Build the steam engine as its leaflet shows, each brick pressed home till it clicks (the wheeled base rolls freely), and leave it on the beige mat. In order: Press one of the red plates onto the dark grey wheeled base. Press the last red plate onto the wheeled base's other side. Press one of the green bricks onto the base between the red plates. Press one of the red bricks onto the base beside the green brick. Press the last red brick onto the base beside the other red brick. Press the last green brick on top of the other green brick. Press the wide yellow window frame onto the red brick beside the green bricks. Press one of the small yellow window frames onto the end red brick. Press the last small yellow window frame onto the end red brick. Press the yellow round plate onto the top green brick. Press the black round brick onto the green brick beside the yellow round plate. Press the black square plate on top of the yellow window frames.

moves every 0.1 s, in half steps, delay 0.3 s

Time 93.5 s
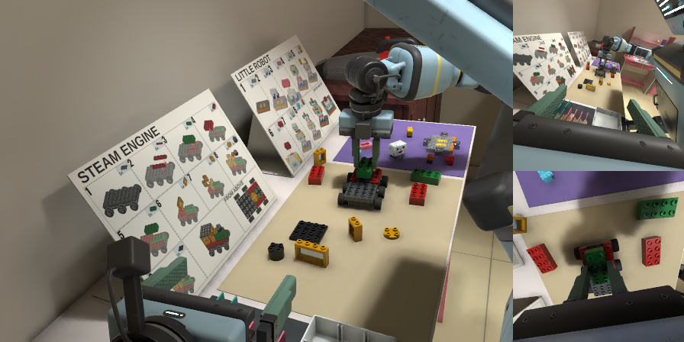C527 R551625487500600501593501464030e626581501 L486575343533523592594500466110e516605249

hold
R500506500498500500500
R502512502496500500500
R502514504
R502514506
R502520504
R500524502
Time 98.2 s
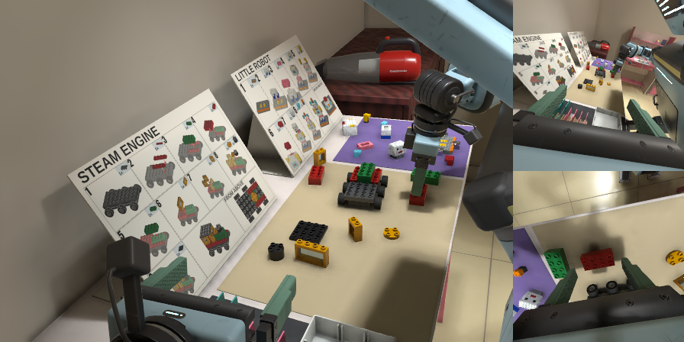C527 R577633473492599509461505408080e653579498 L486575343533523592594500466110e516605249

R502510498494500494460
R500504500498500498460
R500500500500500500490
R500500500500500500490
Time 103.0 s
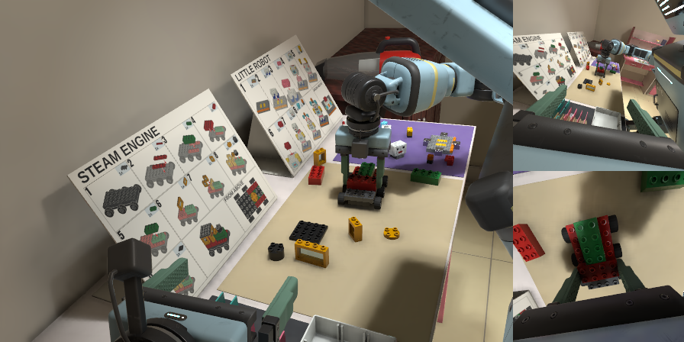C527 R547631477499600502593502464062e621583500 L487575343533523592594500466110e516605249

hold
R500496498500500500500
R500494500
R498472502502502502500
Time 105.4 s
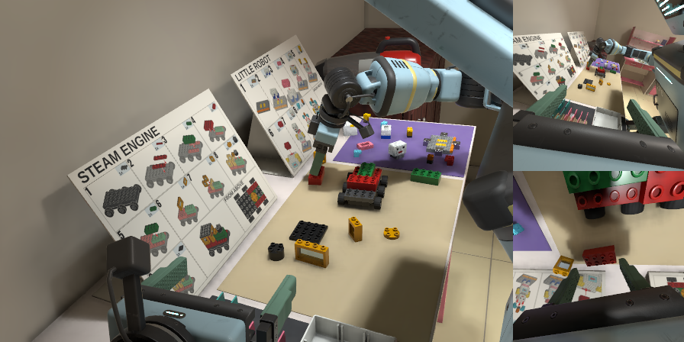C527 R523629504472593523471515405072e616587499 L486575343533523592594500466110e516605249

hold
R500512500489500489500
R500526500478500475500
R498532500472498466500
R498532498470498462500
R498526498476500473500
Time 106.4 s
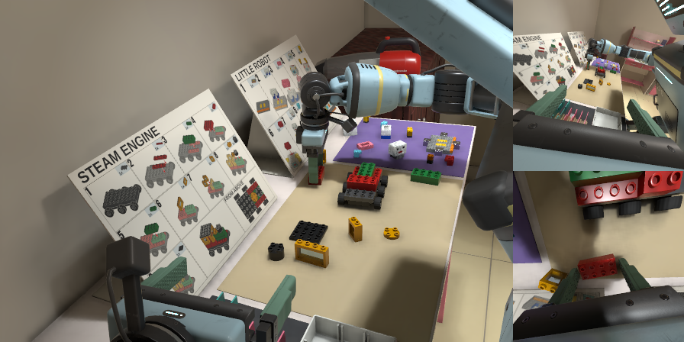C527 R523638505499600500474500403072e600588495 L486575343533523592594500466110e516605249

R500498500502498502490
R504484494506492508490
R509466485513482515500
R516450473523466523500
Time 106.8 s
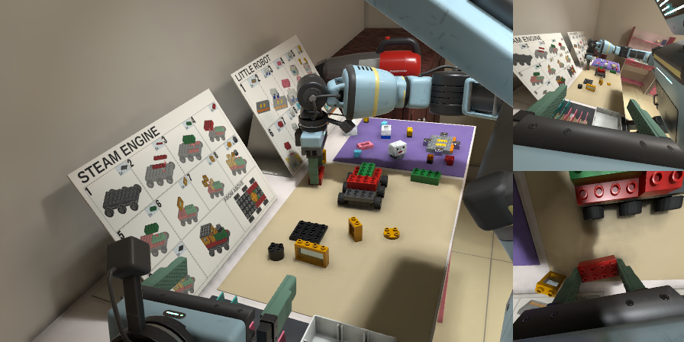C527 R523638504500600500475500403062e600588494 L486575343533523592594500466110e516605249

R522444461530454526500
R527442450529444520500
R528442442527436510500
R530450440522432499500e535472508
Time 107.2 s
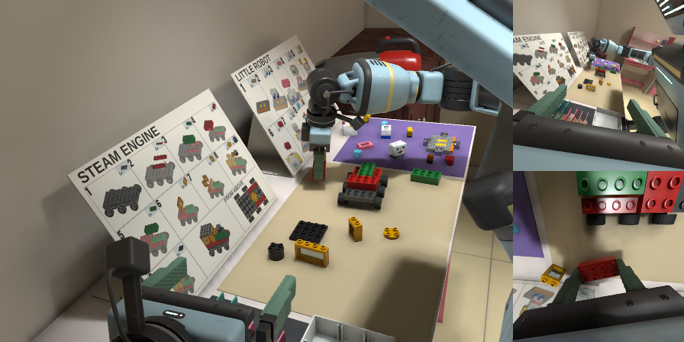C527 R526630500486598512493511401062e613586499 L486575343533523592594500466110e516605249

R532462438517432489500
R532476440513432485500
R532492440509432481500
R532508442502436474500
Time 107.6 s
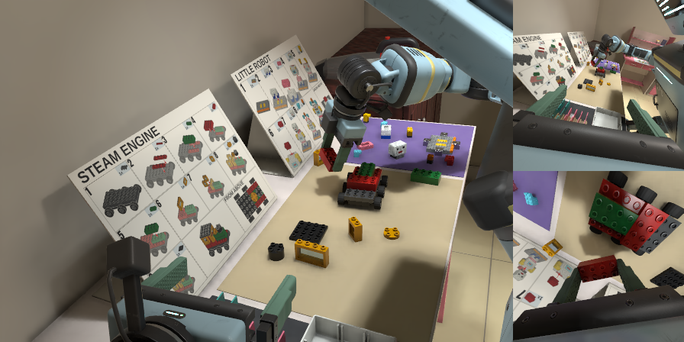C527 R533619488472594521537530412062e621581500 L486575343533523592594500466110e516605249

R529518444494440466500
R523524454486448465500
R518528467484462467500
R511530479487478477500
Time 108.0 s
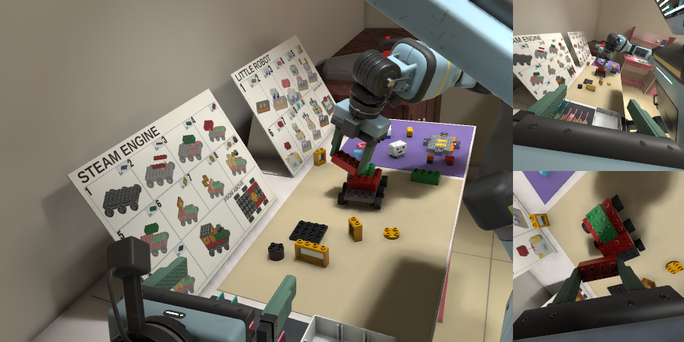C527 R540618475479597514578525443062e619580500 L486575343533523592594500466110e516605249

R505530490493490488500
R504524498498496496500e500502500
R502518500
R500510500
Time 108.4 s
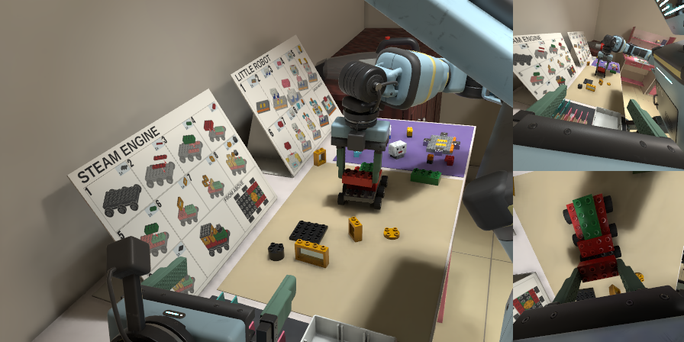C527 R543624469498600502593502463062e614582499 L486575343533523592594500466110e516605249

hold
R500502500
hold
hold
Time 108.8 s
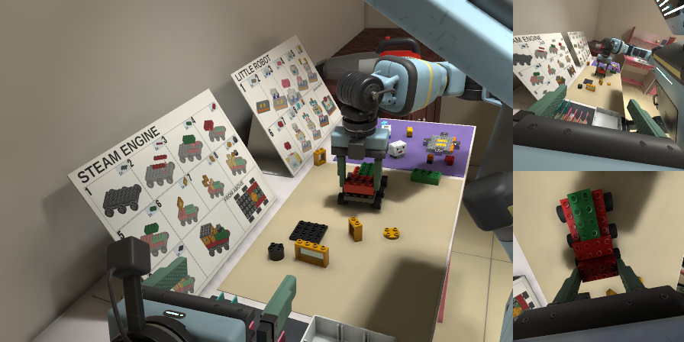C527 R544628469499600501593501464062e614582499 L486575343533523592594500466110e516605249

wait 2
R500504504
R500508506
R502512506
R502512504
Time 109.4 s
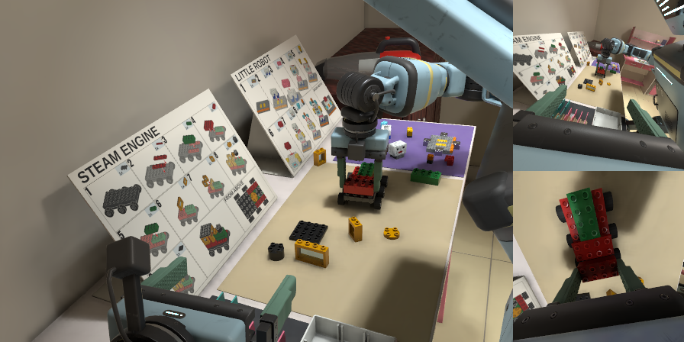C527 R544628469499600501593502464062e615583499 L486575343533523592594500466110e516605249

R500516502
R500524502
R500532502
R500536502500500498500
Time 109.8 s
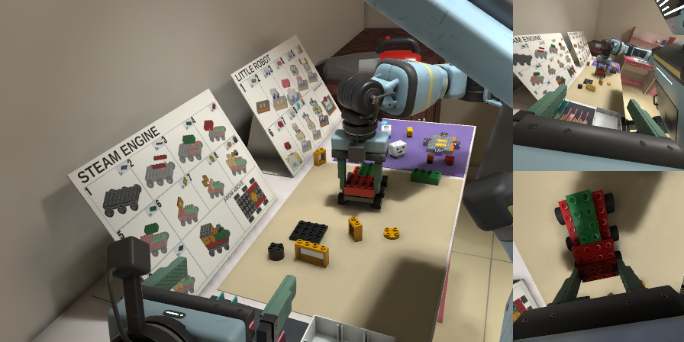C527 R544630470499600501593502464062e615583499 L486575343533523592594500466110e516605249

R500536500
hold
hold
hold
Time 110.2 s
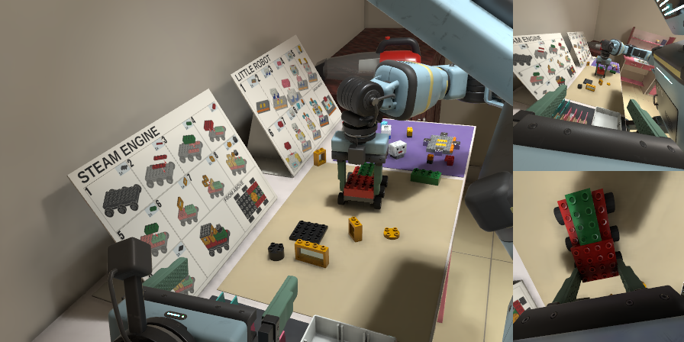C527 R544630470499600502593502464062e615584499 L487575343533523592594501466110e516605249

R500518502
R500504502500500500510
R500500500
hold
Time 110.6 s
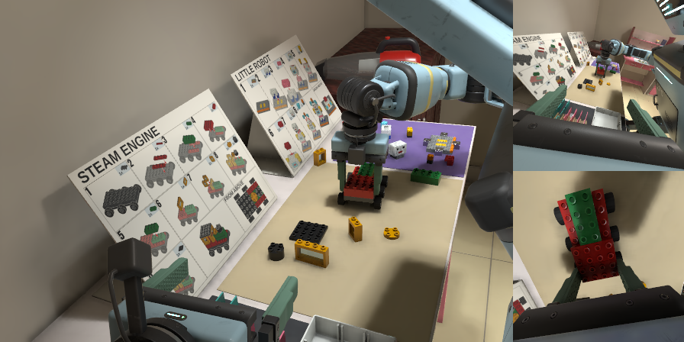C527 R544631470499600502593502464062e615584499 L486575343533523592594500466110e516605249

R500498498
R500496500
R500480500
R500464502500502500476
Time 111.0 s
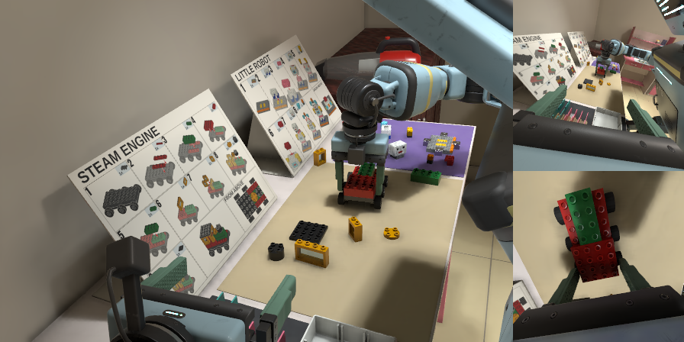C527 R544630470499600502593502464072e615584499 L486575343533523592594500466110e516605249

R506460504504508508500
R517466509509520517500
R535476518514538527500
R550486525516556531500
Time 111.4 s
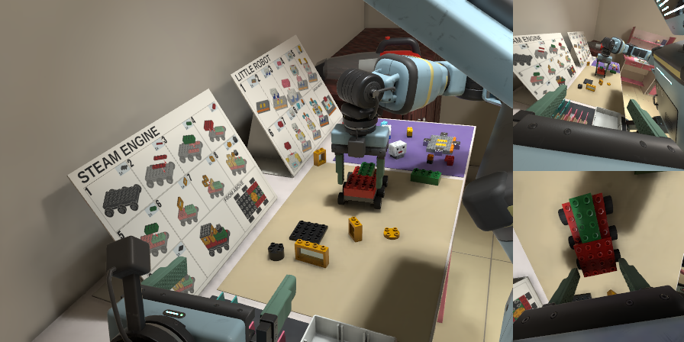C527 R544624470497600503592504461057e616582500 L486575343533523592594500466110e516605249

R562496530510568529500
R566504534501572524500
R566510534495574516500
R566514534491574513500
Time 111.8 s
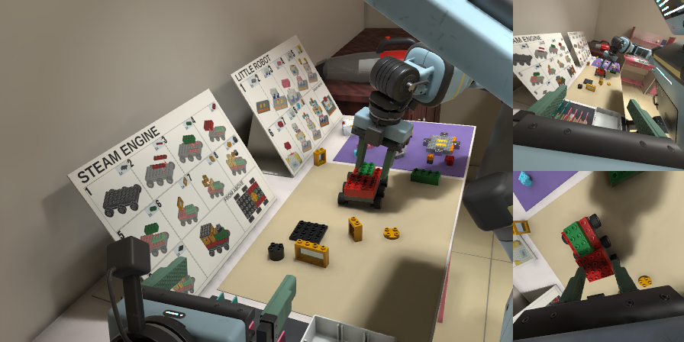C527 R554621475479596517568526432048e634580501 L486575343533523592594500466110e516605249

R568520534489574511500
R568522534489574511500
R568522534491574509500
R566520532491572509500
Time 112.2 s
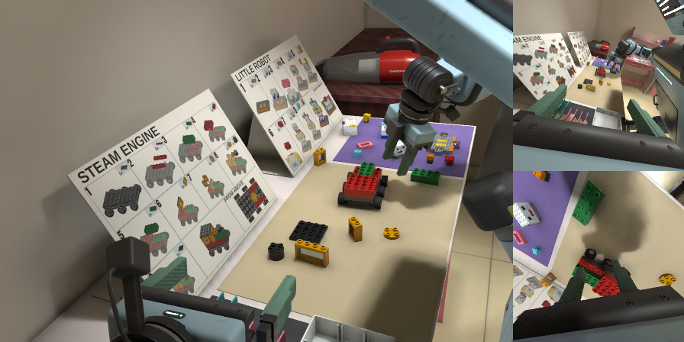C527 R569624483479595522519526405048e652578498 L486575343533523592594500466110e516605249

R558520528493564508500
R548518523495554508500
R533512516498538506500
R519508509500522504500
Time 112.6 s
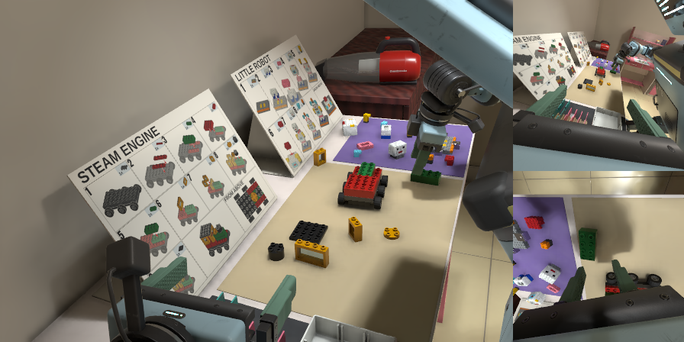C527 R582629489484596524467518407048e667574492 L486575343533523592594500466110e516605249

R508506503
R502504502500502500500
hold
R500502500
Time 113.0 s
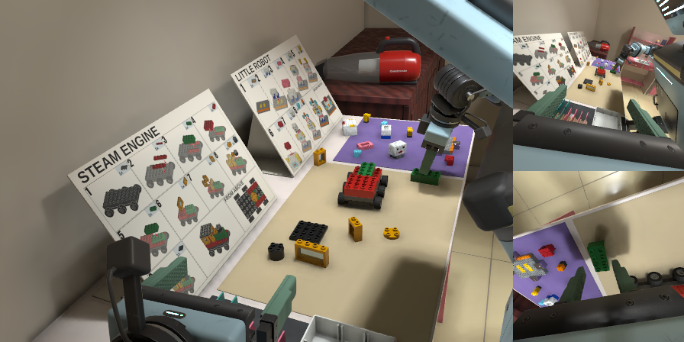C527 R587631492485595526449515415048e671572490 L486575343533523592594500466110e516605249

hold
R500500500
hold
hold
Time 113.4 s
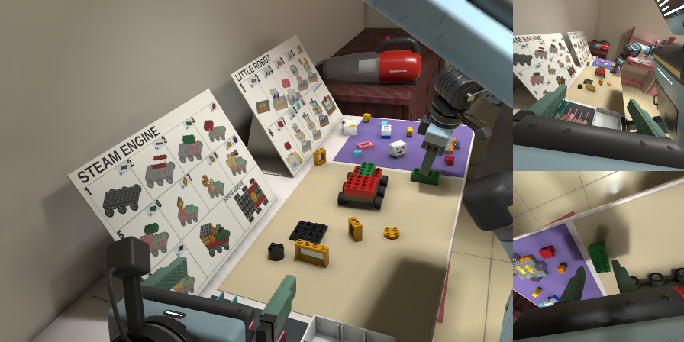C527 R587631492486595526449515415048e671572490 L486575343533523592594500466110e516605249

R500510500490500495500
R500522498477500489500
R498530498467498484500
R498530498465498480500
R500524498475500486500
R500518500488500493460
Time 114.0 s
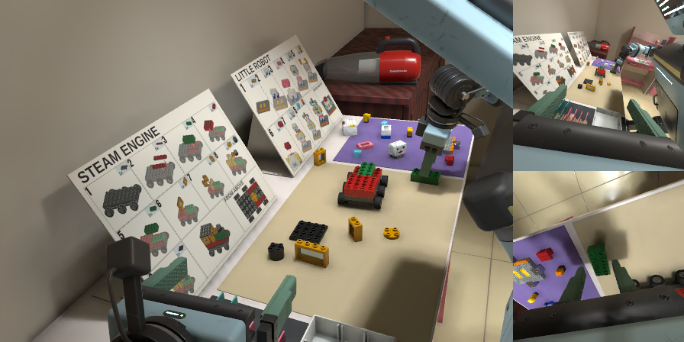C527 R587634492491598516450509414048e668574492 L486575343533523592594500466110e516605249

R502510500496500498460
R502504500500500500460
R500500500500500500469
hold
